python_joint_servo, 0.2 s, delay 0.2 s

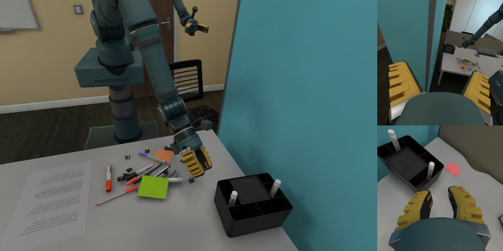R joints 70 43 4 101 5 -33 -44, 318 -752 164, 33 -70 -64, -66 -65 37, 33. L joints 12 34 2 117 74 64 31, 511 62 404, 15 -97 -17, -99 -15 2, 87. Torso joints 211. Camera 185 -1090 570, 20 79 -58, 97 -22 4
right.servo_j([1.230, 0.754, 0.071, 1.756, 0.091, -0.576, -0.769])
right.gripper.move(0.033)
left.servo_j([0.202, 0.586, 0.031, 2.048, 1.288, 1.113, 0.533])
left.gripper.move(0.087)
torso.move(0.211)

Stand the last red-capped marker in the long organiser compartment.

right.servo_j([1.098, 0.710, -0.247, 2.056, -0.084, -0.753, -1.257])
right.gripper.move(0.031)
left.servo_j([0.202, 0.586, 0.031, 2.049, 1.289, 1.112, 0.533])
